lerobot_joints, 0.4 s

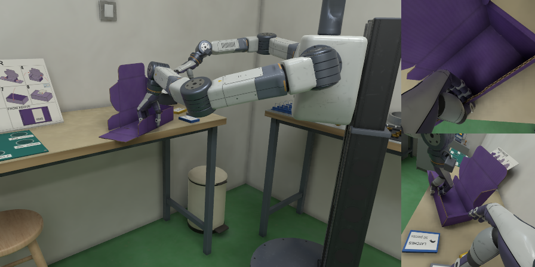R joints 103 46 -108 84 119 -42 -14, 643 -166 952, -4 19 -98, 73 68 10, 96, tips 15 -12 123, 21 105 124, 4 107 126, -12 107 122, -28 104 102. L joints 72 14 -66 63 55 -87 40, 658 66 836, -36 1 -93, -93 4 36, 0, tips 16 -40 122, 20 -53 123, 4 -55 122, -13 -58 120, -28 -56 109. Torso joints 612. Camera 89 1115 1186, 32 -90 -31, -94 -34 3
{"right_j1.pos": 103.4, "right_j2.pos": 45.7, "right_j3.pos": -107.7, "right_j4.pos": 83.6, "right_j5.pos": 118.9, "right_j6.pos": -42.5, "right_j7.pos": -13.5, "right_grip.pos": 100, "right_thumb_x.pos": 14.8, "right_thumb_y.pos": -11.8, "right_thumb_z.pos": 122.9, "right_index_x.pos": 21.5, "right_index_y.pos": 105.2, "right_index_z.pos": 124.4, "right_middle_x.pos": 4.4, "right_middle_y.pos": 106.6, "right_middle_z.pos": 125.8, "right_ring_x.pos": -12.3, "right_ring_y.pos": 106.6, "right_ring_z.pos": 121.8, "right_little_x.pos": -28.2, "right_little_y.pos": 104.4, "right_little_z.pos": 102.2, "left_j1.pos": 71.9, "left_j2.pos": 13.9, "left_j3.pos": -65.8, "left_j4.pos": 63.0, "left_j5.pos": 55.1, "left_j6.pos": -86.7, "left_j7.pos": 40.4, "left_grip.pos": 0, "left_thumb_x.pos": 15.6, "left_thumb_y.pos": -39.8, "left_thumb_z.pos": 122.4, "left_index_x.pos": 19.9, "left_index_y.pos": -53.1, "left_index_z.pos": 122.6, "left_middle_x.pos": 4.5, "left_middle_y.pos": -54.7, "left_middle_z.pos": 122.2, "left_ring_x.pos": -12.7, "left_ring_y.pos": -58.5, "left_ring_z.pos": 120.1, "left_little_x.pos": -28.0, "left_little_y.pos": -56.5, "left_little_z.pos": 109.1, "t1.pos": 611.8}

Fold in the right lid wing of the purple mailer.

{"right_j1.pos": 103.1, "right_j2.pos": 40.8, "right_j3.pos": -106.6, "right_j4.pos": 75.0, "right_j5.pos": 120.9, "right_j6.pos": -53.5, "right_j7.pos": -31.8, "right_grip.pos": 100, "right_thumb_x.pos": 14.8, "right_thumb_y.pos": -11.9, "right_thumb_z.pos": 122.9, "right_index_x.pos": 21.4, "right_index_y.pos": 105.3, "right_index_z.pos": 124.5, "right_middle_x.pos": 4.4, "right_middle_y.pos": 106.7, "right_middle_z.pos": 125.7, "right_ring_x.pos": -12.2, "right_ring_y.pos": 106.7, "right_ring_z.pos": 121.7, "right_little_x.pos": -28.2, "right_little_y.pos": 104.2, "right_little_z.pos": 102.1, "left_j1.pos": 72.5, "left_j2.pos": 10.6, "left_j3.pos": -67.8, "left_j4.pos": 63.2, "left_j5.pos": 53.7, "left_j6.pos": -88.9, "left_j7.pos": 52.0, "left_grip.pos": 0, "left_thumb_x.pos": 19.2, "left_thumb_y.pos": -59.9, "left_thumb_z.pos": 113.3, "left_index_x.pos": 19.8, "left_index_y.pos": -44.4, "left_index_z.pos": 119.2, "left_middle_x.pos": 4.6, "left_middle_y.pos": -52.0, "left_middle_z.pos": 121.1, "left_ring_x.pos": -12.7, "left_ring_y.pos": -58.4, "left_ring_z.pos": 120.2, "left_little_x.pos": -28.0, "left_little_y.pos": -56.4, "left_little_z.pos": 109.1, "t1.pos": 611.0}
